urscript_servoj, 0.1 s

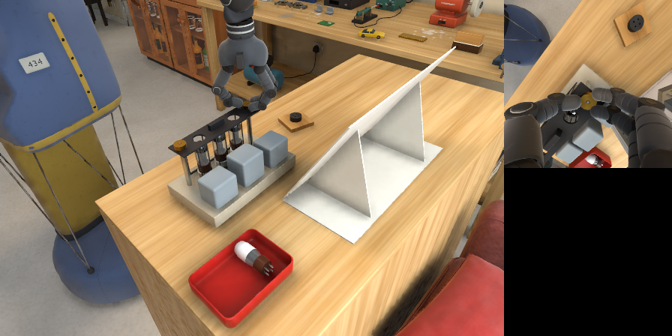R joints 116 6 -103 90 -80 26 145, 742 145 151, 0 0 -100, 88 47 0, 14, tips 0 -22 158, 15 15 159, -15 15 160. Torso joints 505. Camera 1226 -464 593, -48 60 -63, 81 58 -7
servoj([2.0318, 0.1037, -1.8018, 1.5638, -1.3925, 0.4580, 2.5242])
rq_move(231)
set_thumb([0.000, -0.022, 0.158])
set_index([0.015, 0.015, 0.159])
set_middle([-0.015, 0.015, 0.160])
set_torso([0.505])

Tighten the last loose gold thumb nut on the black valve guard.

servoj([2.0506, 0.1003, -1.8299, 1.5676, -1.3625, 0.4775, 2.5011])
rq_move(255)
set_thumb([0.000, -0.017, 0.156])
set_index([0.015, 0.009, 0.157])
set_middle([-0.015, 0.010, 0.158])
